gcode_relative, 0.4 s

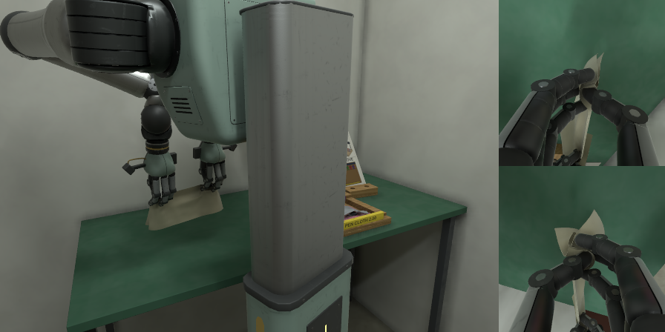R 329 -105 178, 15 0 -99, -99 0 -15, 0, tips 0 3 141, 23 2 144, 0 21 145, -23 -3 145. L 335 63 176, 16 0 -99, 99 -1 16, 0, tips 0 9 142, 23 5 143, 0 -9 146, -23 3 145. Base. Camera -456 436 490, 71 -65 -26, -68 -73 -3

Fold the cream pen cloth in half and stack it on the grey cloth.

T1 G91 G1 X0.4 Y1.0 Z0.2 A0.0 B0.0 C0.0 S0.0
T2 G91 G1 X0.0 Y1.1 Z-0.3 A0.0 B0.0 C0.0 S0.0
M100 (base) -15.0 -29.0 -1.5
